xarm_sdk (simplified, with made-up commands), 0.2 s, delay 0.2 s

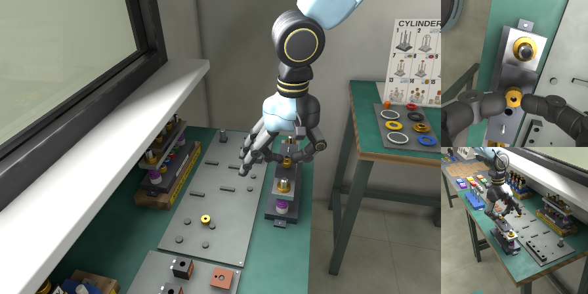R 718 -12 122, 0 0 -100, 93 36 0, 14, tips 0 -21 158, 30 100 175, 0 17 160, -30 99 175. Camera 611 511 561, 37 -71 -60, -90 -42 -7
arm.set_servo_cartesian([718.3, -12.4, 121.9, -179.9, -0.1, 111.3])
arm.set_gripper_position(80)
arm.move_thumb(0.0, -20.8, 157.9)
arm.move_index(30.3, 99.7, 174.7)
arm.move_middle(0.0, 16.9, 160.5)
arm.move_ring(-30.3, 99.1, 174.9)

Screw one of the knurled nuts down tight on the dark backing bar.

arm.set_servo_cartesian([717.9, -13.6, 120.7, -179.9, -0.2, 60.4])
arm.set_gripper_position(0)
arm.move_thumb(0.0, -12.0, 153.2)
arm.move_index(30.3, 99.4, 174.8)
arm.move_middle(0.0, 2.8, 153.1)
arm.move_ring(-30.3, 99.0, 175.0)
